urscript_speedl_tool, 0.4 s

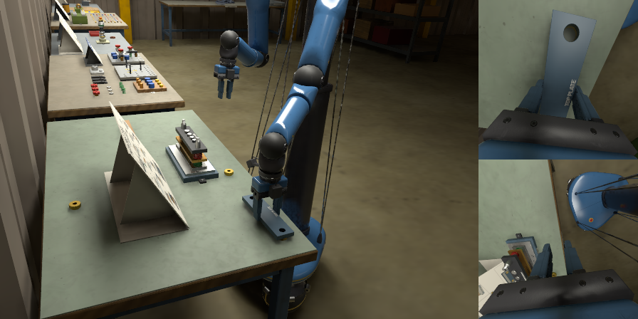R -36 491 1588, -6 99 -10, 91 9 41, 26. L 118 666 990, 1 100 0, 90 -1 43, 56. Base. Camera 691, 2 44 90, 100 -5 0

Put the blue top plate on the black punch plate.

speedl(in_tool([0.000, 0.000, 0.000, 0.00, 0.00, 0.00]), a=5) # right
rq_move(184) # right
speedl(in_tool([0.009, -0.004, -0.035, 0.00, 0.00, 0.00]), a=5) # left
rq_move(131) # left
set_base([0.000, 0.000, 0.000])
